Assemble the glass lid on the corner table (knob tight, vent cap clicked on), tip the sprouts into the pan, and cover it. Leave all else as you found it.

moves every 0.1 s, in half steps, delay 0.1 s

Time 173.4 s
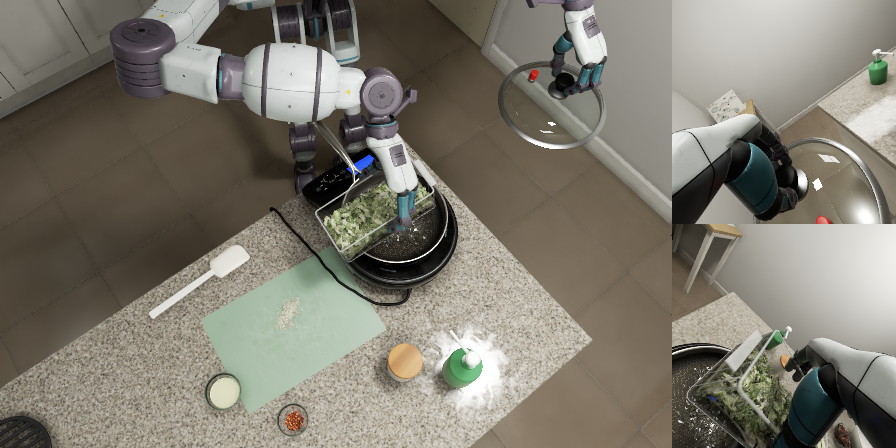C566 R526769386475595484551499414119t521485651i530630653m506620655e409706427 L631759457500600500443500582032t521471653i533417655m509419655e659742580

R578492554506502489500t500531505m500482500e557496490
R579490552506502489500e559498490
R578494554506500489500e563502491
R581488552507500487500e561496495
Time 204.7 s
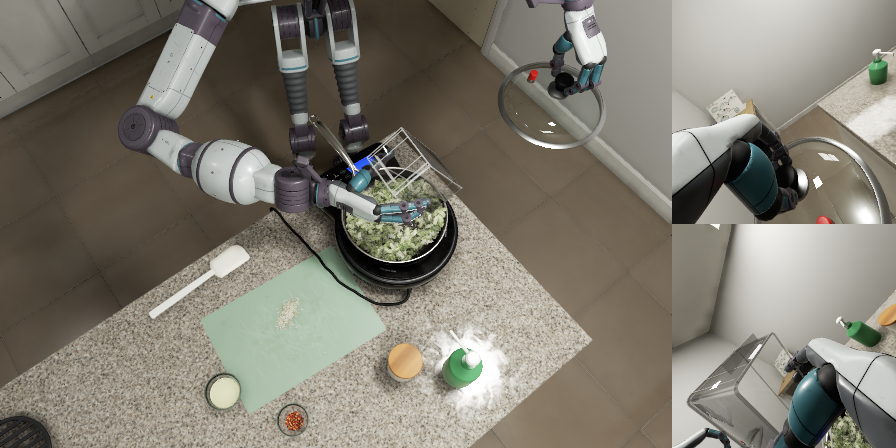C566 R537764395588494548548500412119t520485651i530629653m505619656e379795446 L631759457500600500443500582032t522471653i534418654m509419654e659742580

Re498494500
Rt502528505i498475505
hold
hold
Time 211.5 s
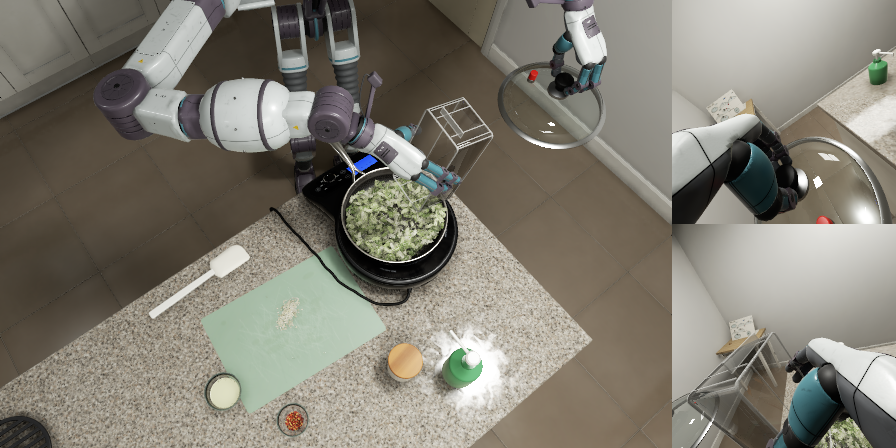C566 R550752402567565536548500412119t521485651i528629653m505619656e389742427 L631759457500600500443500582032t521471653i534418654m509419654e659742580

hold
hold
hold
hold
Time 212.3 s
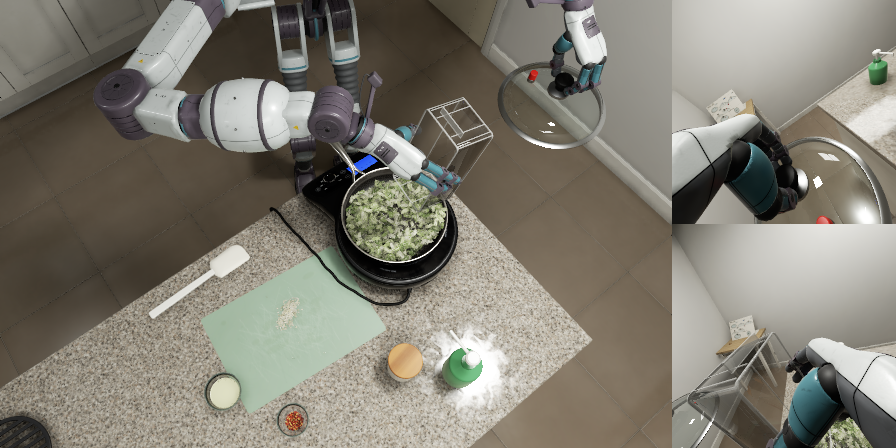C566 R550752402567565536548500412119t521485651i528629653m505619656e389742427 L631759457500600500443500582032t521471653i534418654m509419654e659742580

Rt500528505i501475505
hold
hold
hold
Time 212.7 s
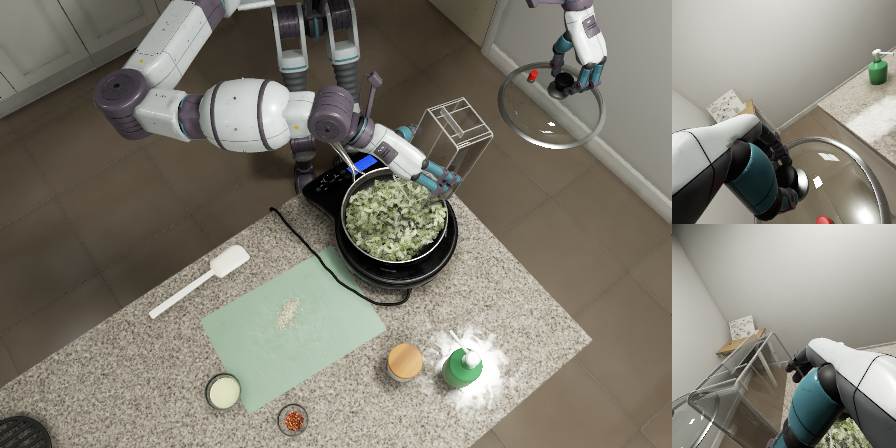C566 R550752402567565536548500412119t521484651i529628653m505619656e389742427 L631759457500600500443500582032t521471653i534418654m509419654e659742580

hold
hold
hold
hold
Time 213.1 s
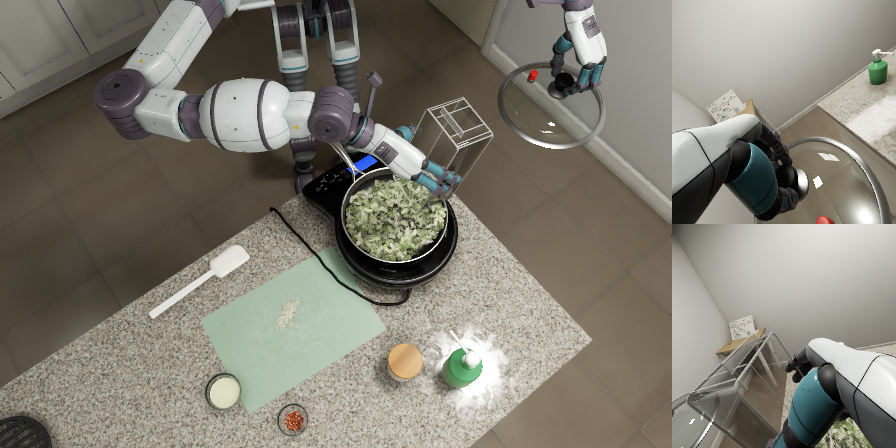C566 R550752402567565536548500412119t521485651i530628653m505619656e389742427 L631759457500600500443500582032t521471653i534418654m509419654e659742580

hold
hold
hold
hold
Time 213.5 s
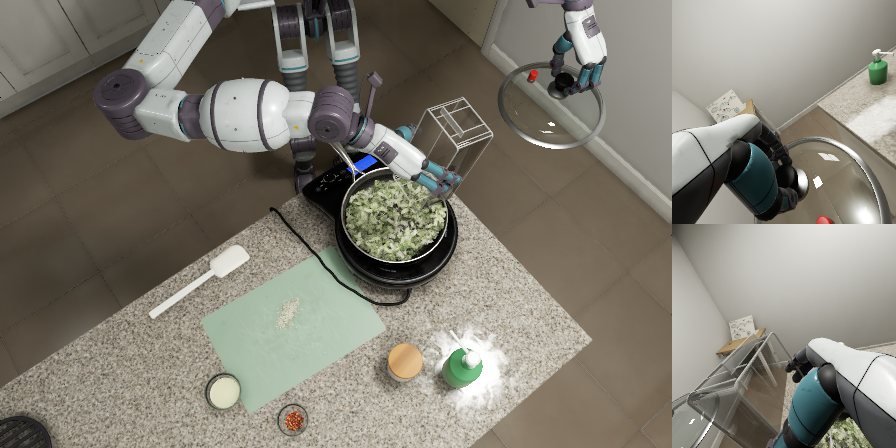C566 R550752402567565536548500412119t521485651i530628653m505619656e389742427 L631759457500600500443500582032t521471653i534418654m509419654e659742580

hold
hold
hold
hold
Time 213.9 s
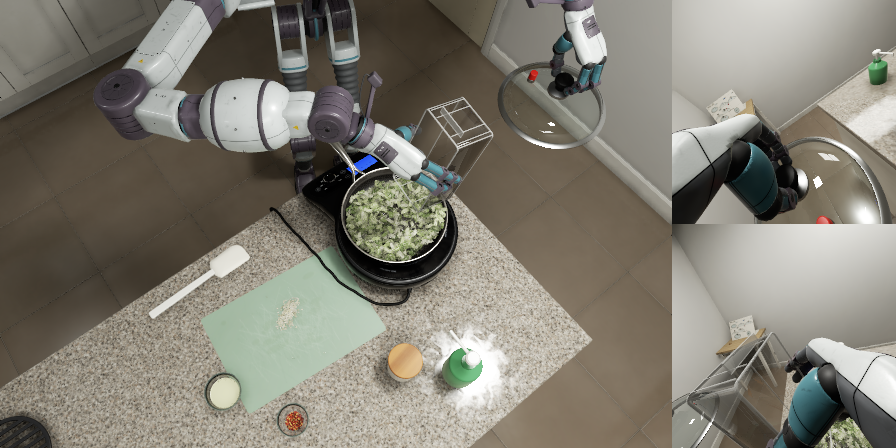C566 R550752402567565536548500412119t521485651i530628653m505619656e389742427 L631759457500600500443500582032t521471653i534418654m509419654e659742580

Rt502528505i498476505
hold
Li497517495
hold
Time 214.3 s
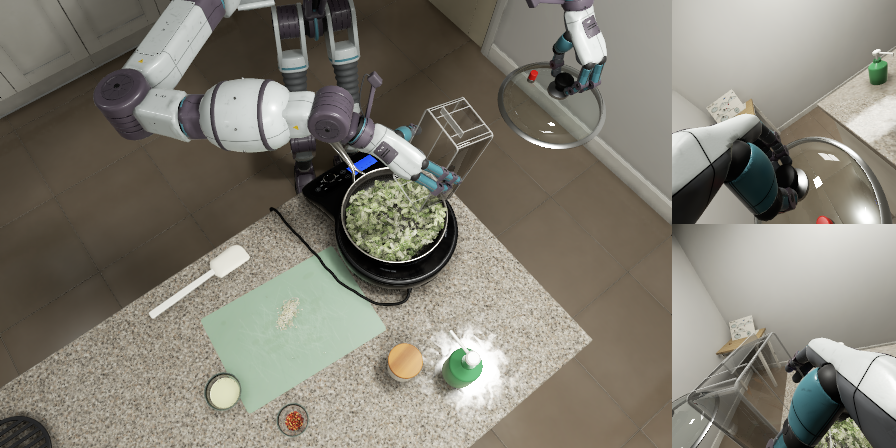C566 R550752402567565536548500412119t521485651i529629653m505619656e389742427 L631759457500600500443500582032t521471653i534418654m509419654e659742580

hold
hold
hold
hold
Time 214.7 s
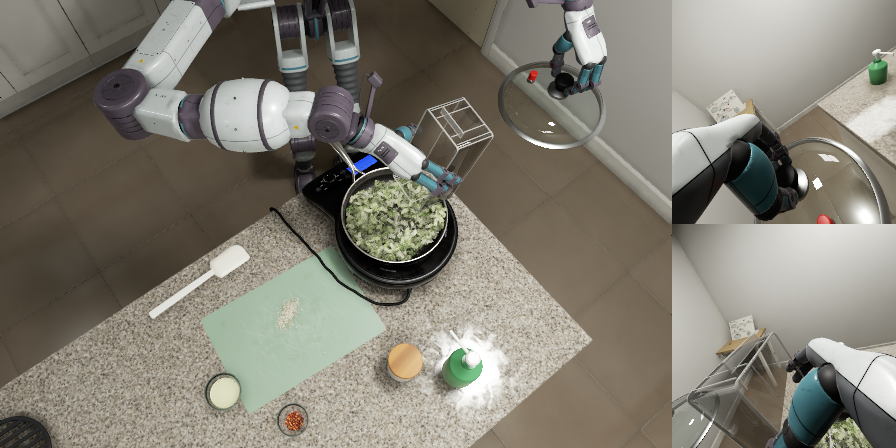C566 R550752402567565536548500412119t521485651i528630653m505619656e389742427 L631759457500600500443500582032t522471653i533417654m509419654e659742580

hold
hold
hold
hold
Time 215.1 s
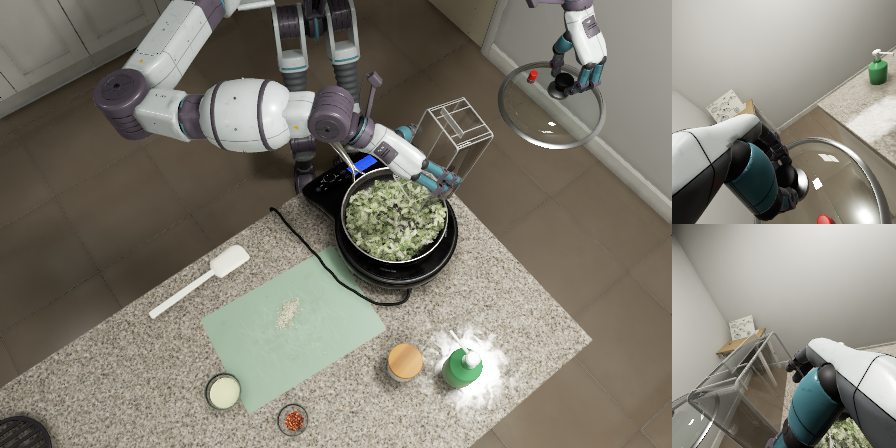C566 R550752402567565536548500412119t522485651i528630653m505619656e389742427 L631759457500600500443500582032t522471653i533417654m509419654e659742580

hold
hold
Lt502469490
hold
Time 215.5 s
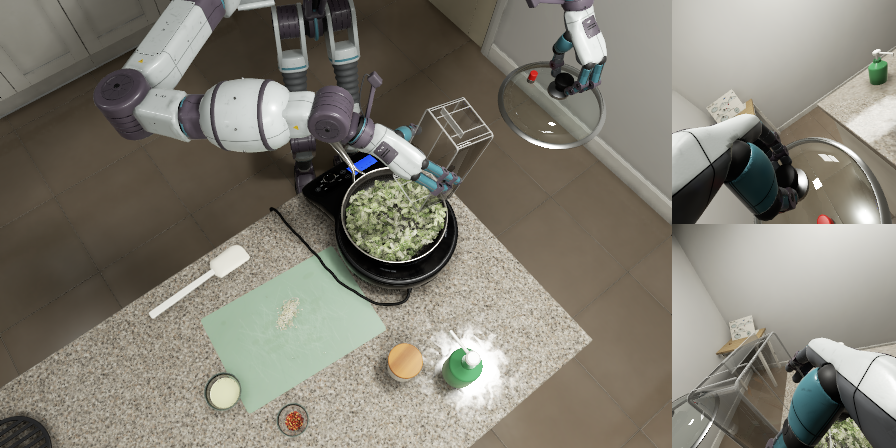C566 R550752402567565536548500412119t522485651i528630653m505619656e389742427 L631759457500600500443500582032t522471653i533417654m509419654e659742580

Rt500528505i500474506
hold
hold
hold
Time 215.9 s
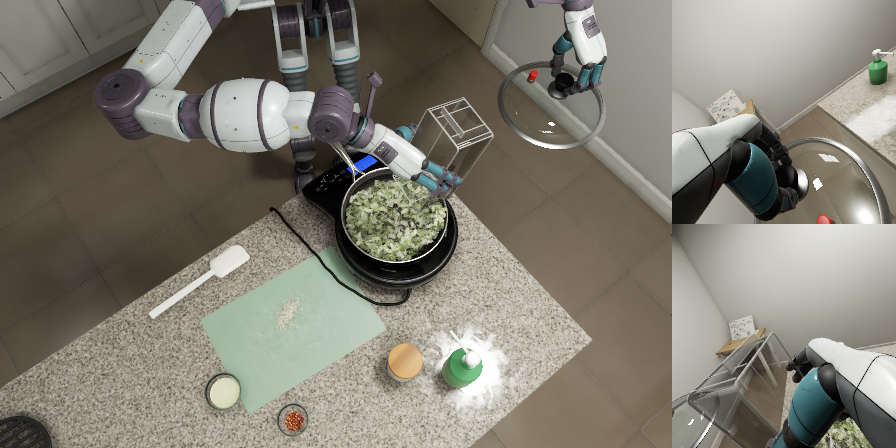C566 R550752402567565536548500412119t521484651i529633652m505619656e389742427 L631759457500600500443500582032t522471653i533417654m509419654e659742580

hold
hold
hold
hold
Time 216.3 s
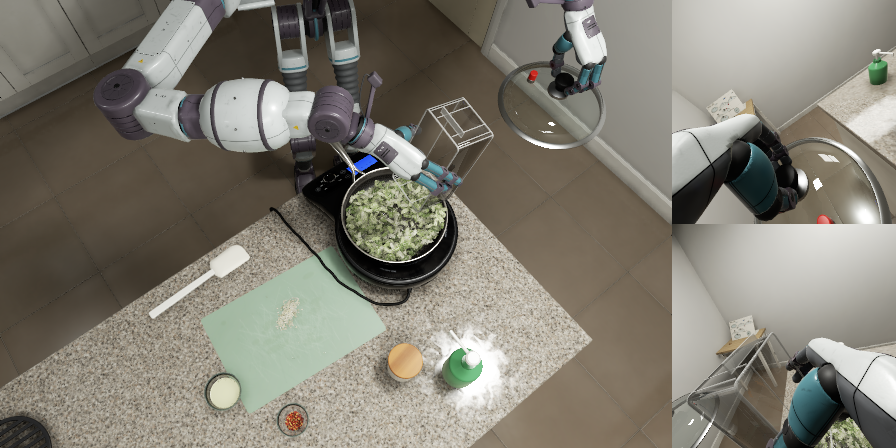C566 R550752402567565536548500412119t521484651i529633652m505619656e389742427 L631759457500600500443500582032t522471653i533417654m509419654e659742580

hold
hold
hold
hold
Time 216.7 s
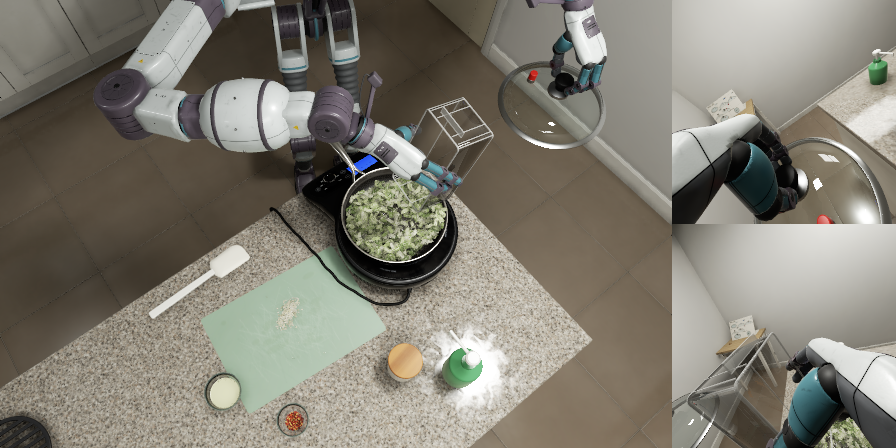C566 R550752402567565536548500412119t521484651i529633652m505619656e389742427 L631759457500600500443500582032t522471653i533417654m509419654e659742580

hold
hold
hold
Rt501528505i499469506m501484499 Lt501469490
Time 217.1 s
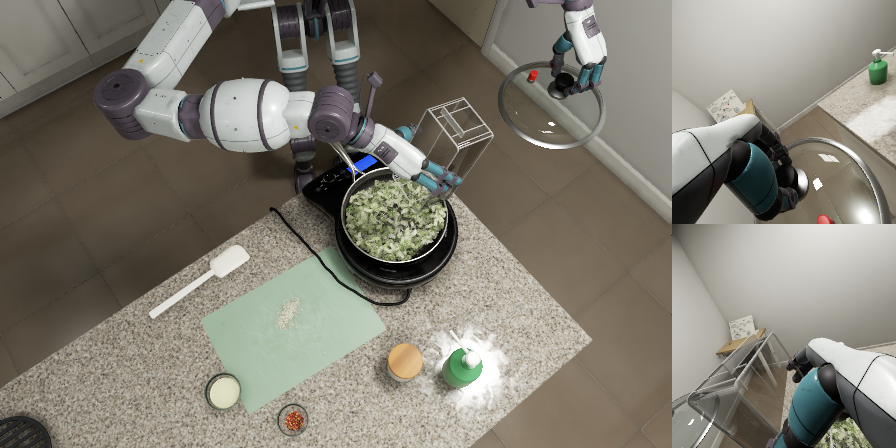C566 R550752402567565536548500412119t521484651i529633652m505619656e389742427 L631759457500600500443500582032t522471653i533417654m509419654e659742580

hold
hold
Ri499475505m501483499
hold
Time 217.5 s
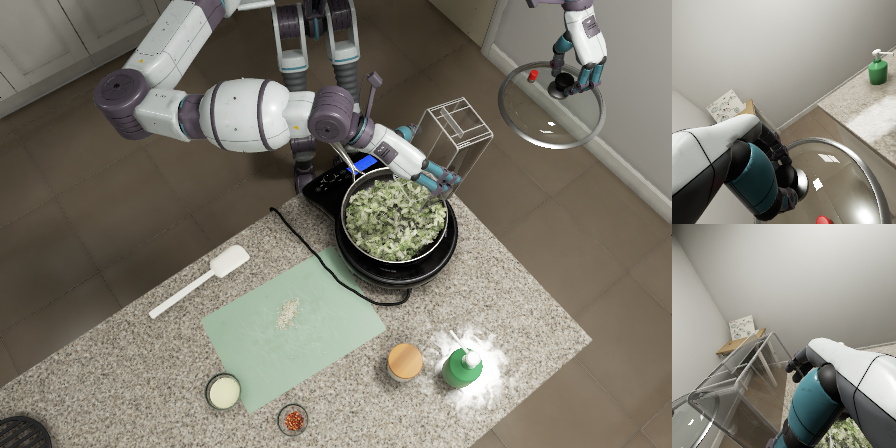C566 R550752402567565536548500412119t521484651i529628653m505619656e389742427 L631759457500600500443500582032t521471653i533417654m509419655e659742580

hold
hold
hold
hold
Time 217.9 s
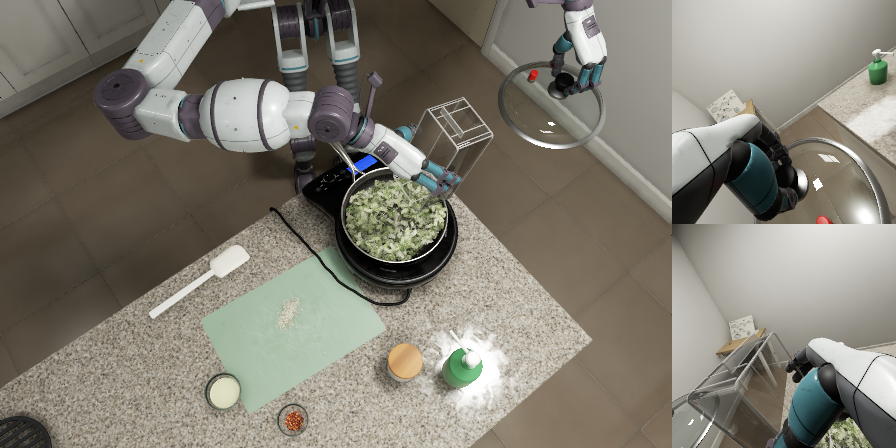C566 R550752402567565536548500412119t521485651i529629653m505619656e389742427 L631759457500600500443500582032t521471653i533417654m509419655e659742580

hold
hold
hold
hold
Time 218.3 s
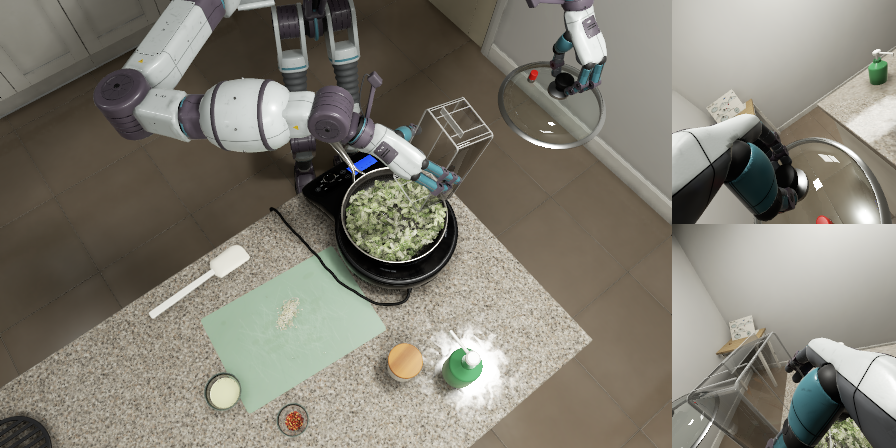C566 R550752402567565536548500412119t521485651i529629653m505619656e389742427 L631759457500600500443500582032t521471653i533417654m509419655e659742580

hold
hold
hold
hold
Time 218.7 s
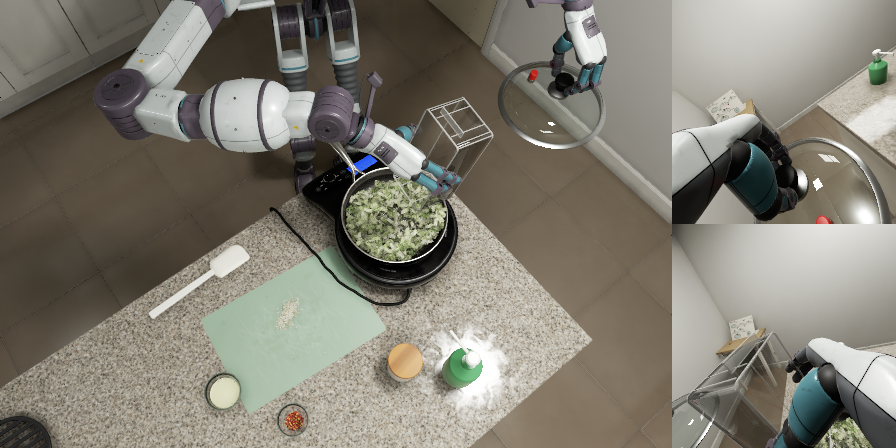C566 R550752402567565536548500412119t521485651i529629653m505619656e389742427 L631759457500600500443500582032t521471653i533417654m509419655e659742580

hold
hold
hold
hold
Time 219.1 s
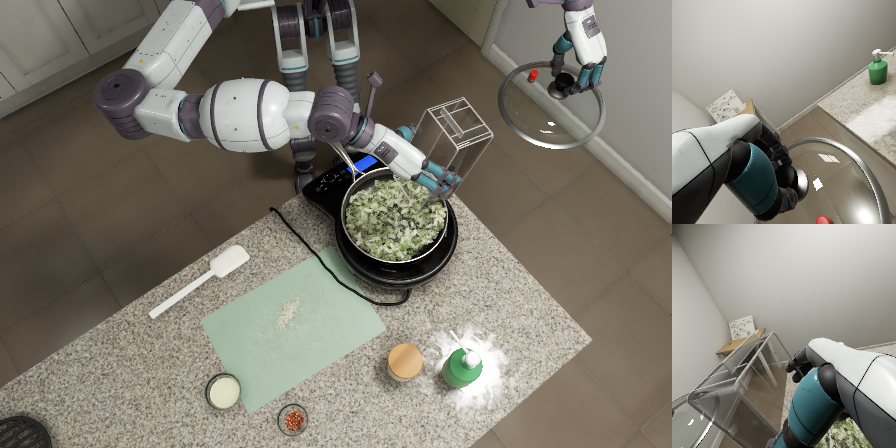C566 R550752402567565536548500412119t521485651i529629653m505619656e389742427 L631759457500600500443500582032t521471653i533417654m509419655e659742580

hold
hold
hold
hold
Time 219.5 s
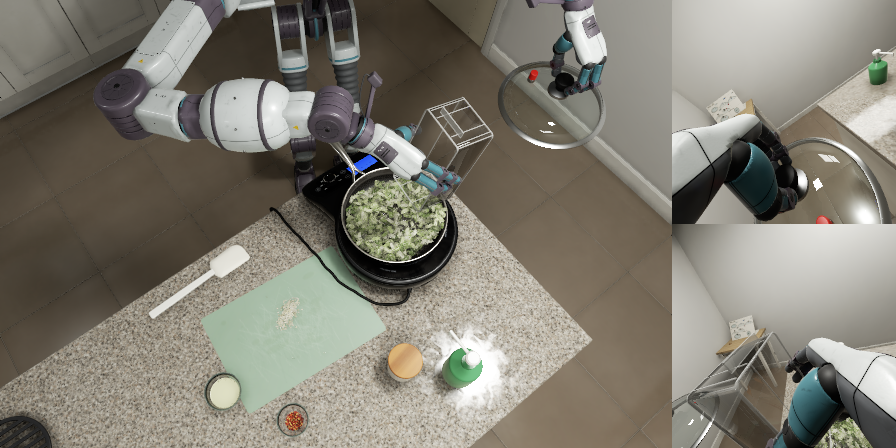C566 R550752402567565536548500412119t521485651i529629653m505619656e389742427 L631759457500600500443500582032t521471653i533417654m509419655e659742580

hold
hold
hold
hold
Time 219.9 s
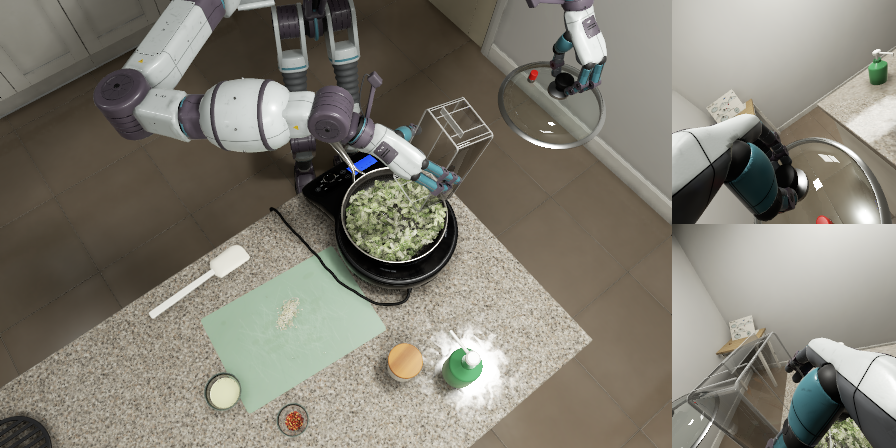C566 R550752402567565536548500412119t521485651i529629653m505619656e389742427 L631759457500600500443500582032t521471653i533417654m509419655e659742580

hold
hold
hold
hold
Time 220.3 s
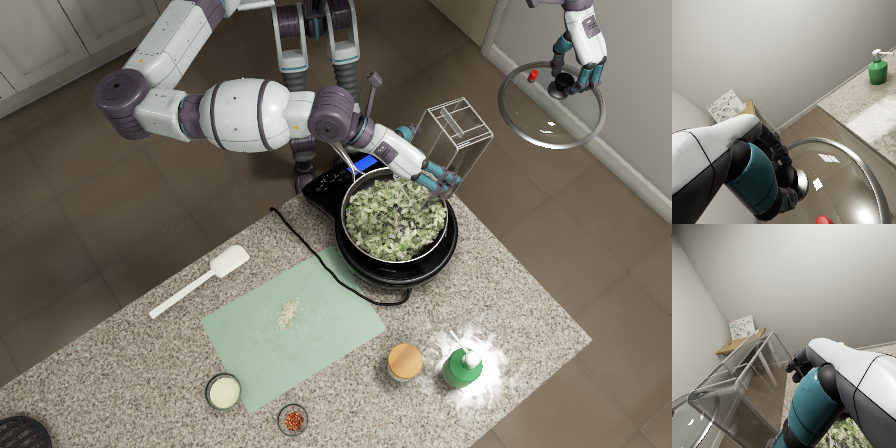C566 R550752402567565536548500412119t521485651i529629653m505619656e389742427 L631759457500600500443500582032t521471653i533417654m509419655e659742580

hold
hold
hold
hold
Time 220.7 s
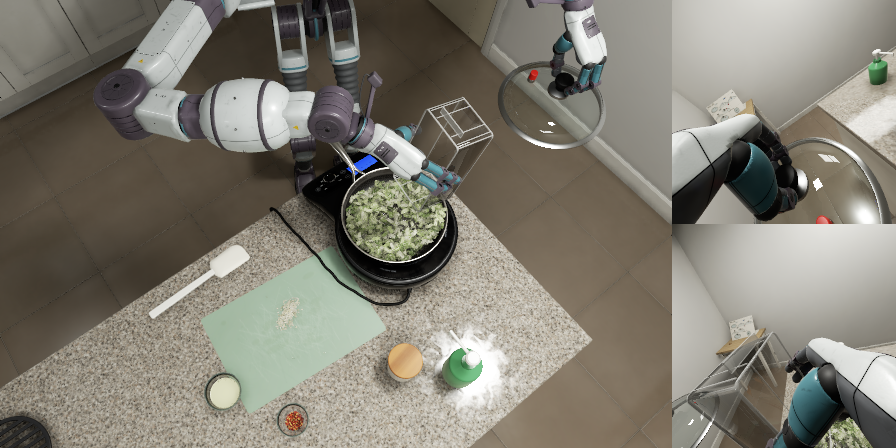C566 R550752402567565536548500412119t521485651i529629653m505619656e389742427 L631759457500600500443500582032t521471653i533417654m509419655e659742580

hold
hold
hold
hold
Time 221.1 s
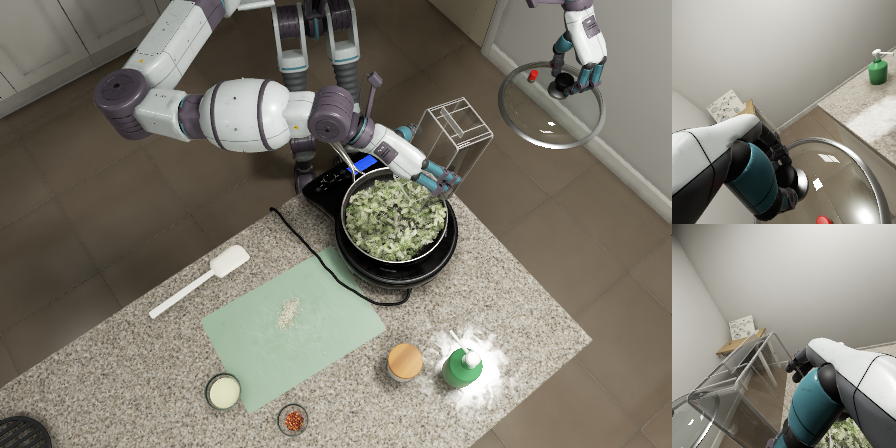C566 R550752402567565536548500412119t521485651i529629653m505619656e389742427 L631759457500600500443500582032t521471653i533417654m509419655e659742580

hold
hold
hold
hold
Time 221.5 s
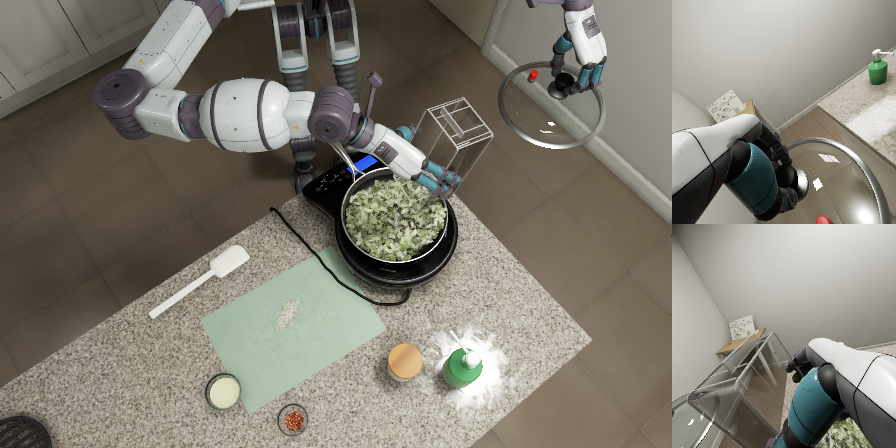C566 R550752402567565536548500412119t521485651i529629653m505619656e389742427 L631759457500600500443500582032t521471653i533417654m509419655e659742580

hold
hold
hold
hold
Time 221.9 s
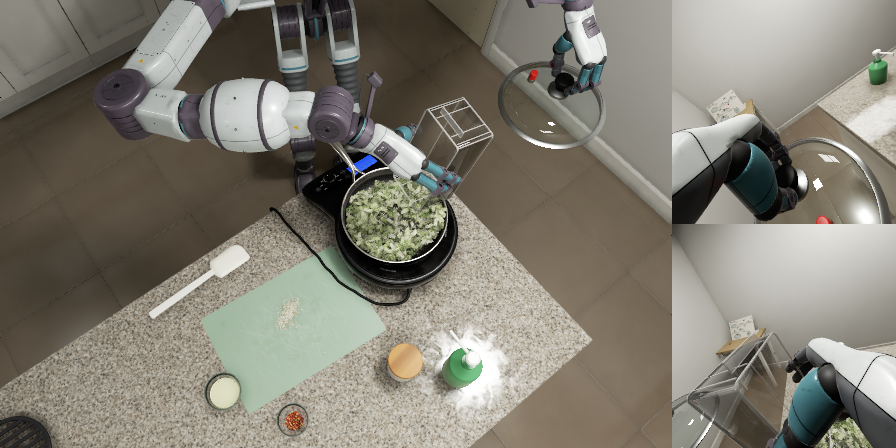C566 R550752402567565536548500412119t521485651i529629653m505619656e389742427 L631759457500600500443500582032t521471653i533417654m509419655e659742580

hold
hold
hold
hold
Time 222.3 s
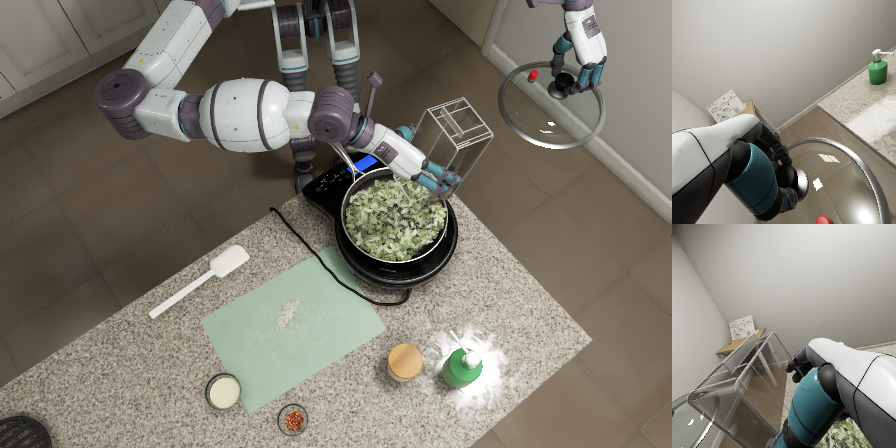C566 R550752402567565536548500412119t521485651i529629653m505619656e389742427 L631759457500600500443500582032t521471653i533417654m509419655e659742580

hold
hold
hold
hold
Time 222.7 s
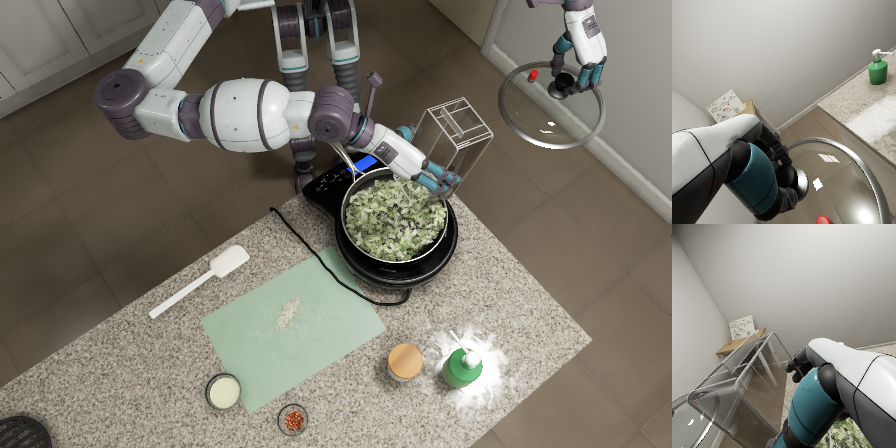C566 R550752402567565536548500412119t521485651i529629653m505619656e389742427 L631759457500600500443500582032t521471653i533417654m509419655e659742580

hold
Rt499528505i500476505
hold
hold
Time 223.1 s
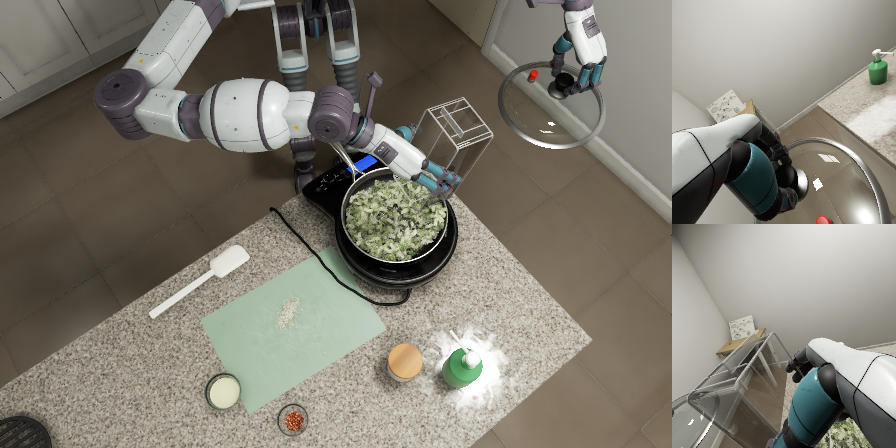C566 R550752402567565536548500412119t521485651i529629653m505619656e389742427 L631759457500600500443500582032t521471653i533417654m509419655e659742580

hold
hold
hold
hold
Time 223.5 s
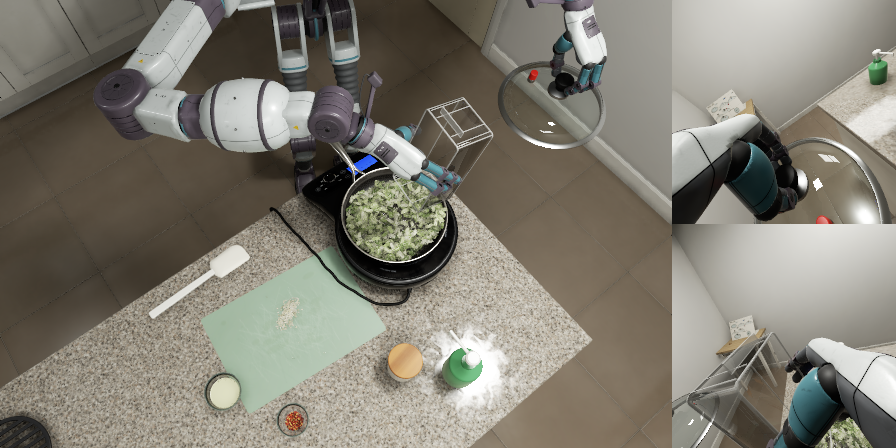C566 R550752402567565536548500412119t520485651i529629653m505619656e389742427 L631759457500600500443500582032t521471653i533417654m509419655e659742580

hold
hold
Rt501528505
hold
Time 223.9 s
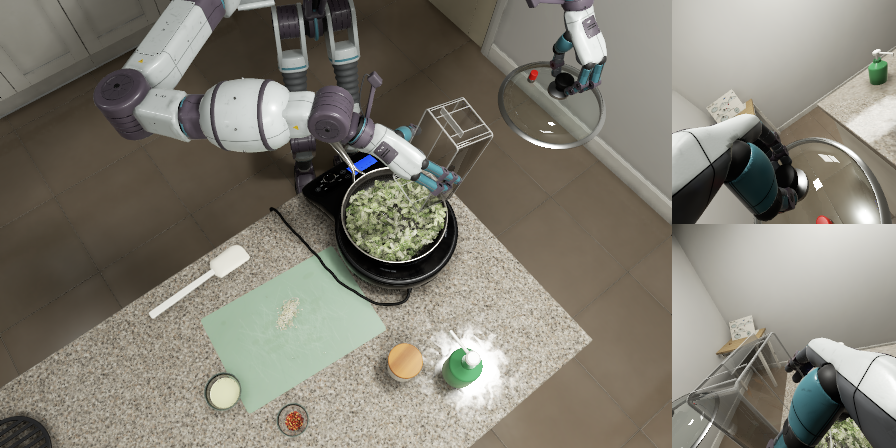C566 R550752402567565536548500412119t520485651i529629653m505619656e389742427 L631759457500600500443500582032t521471653i533417654m509419655e659742580

hold
hold
hold
hold
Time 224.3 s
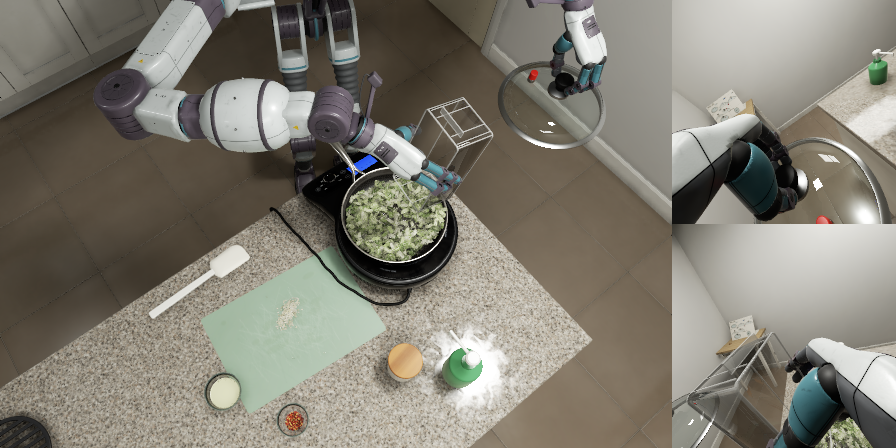C566 R550752402567565536548500412119t520485651i529629653m505619656e389742427 L631759457500600500443500582032t521471653i533417654m509419655e659742580

hold
hold
hold
Rt502528505
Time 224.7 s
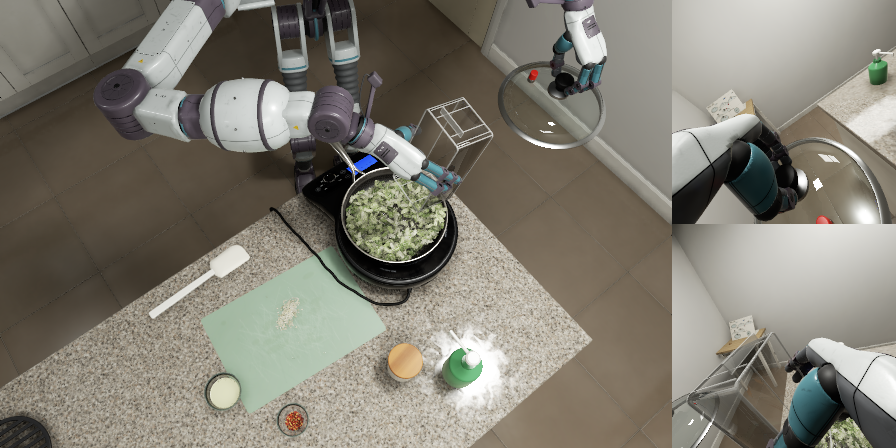C566 R550752402567565536548500412119t520485651i529629653m505619656e389742427 L631759457500600500443500582032t521471653i533417654m509419655e659742580

hold
hold
R502496502506500489500
R505496505511500480500
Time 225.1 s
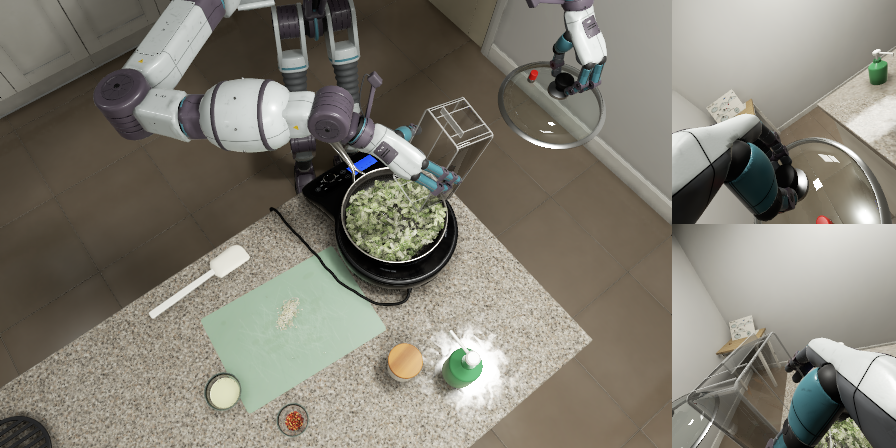C566 R550752402567565536548500412119t521485651i529629653m505619656e389742427 L631759457500600500443500582032t521471653i533417654m509419655e659742580

R505500505513500476500
R503500505514500474500
R502502502514500474500
R502506502516500475500
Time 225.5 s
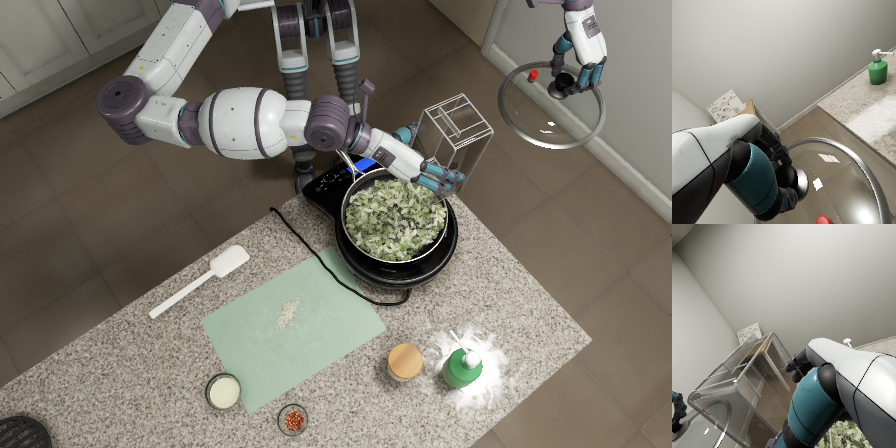C566 R552751403575552541548500412119t521485651i529629653m505619656e388750428 L631759457500600500443500582032t521471653i533417654m509419655e659742580

R502510502514500474500e487548512
R500514502514500472500e487550513
R498518502514500472500e489552514
R496520501516500475500
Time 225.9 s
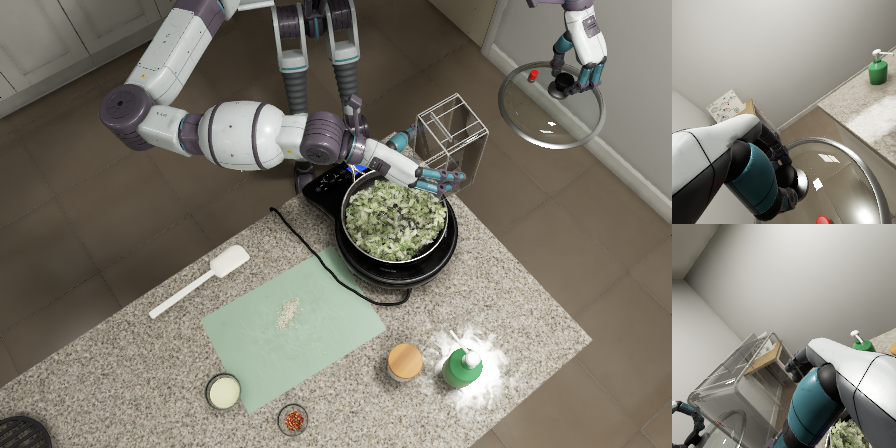C566 R553752404583534545548499412119t521485651i529629653m505619656e385759430 L631759457500600500443500582032t521471653i533417654m509419655e659742580

R496524499514500474500
R496528499514500474500
R494538499516500475500
R492544498516500475500
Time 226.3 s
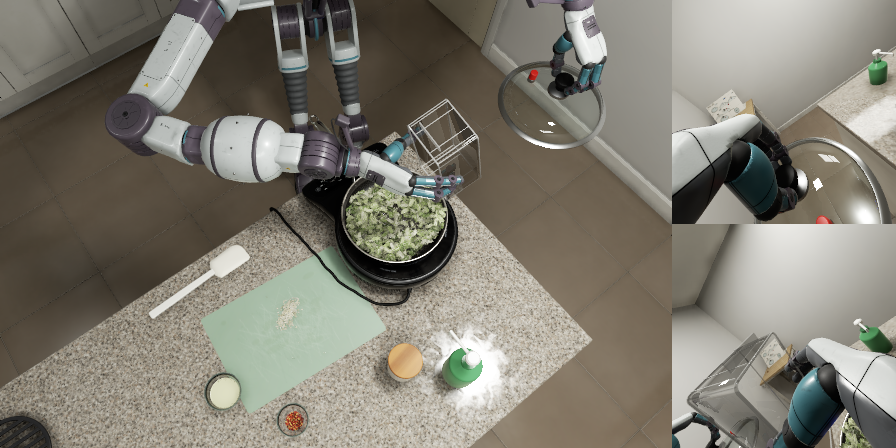C566 R552757403587515548548500412119t521485651i529629653m505619656e384771433 L631759458500600500443500582032t521471653i533417654m509419655e659742580

R492552498514500472500e513624542
R494550499514500474500e522634550
R496532499510500484500e519594537
R498512500504500493500e510544519
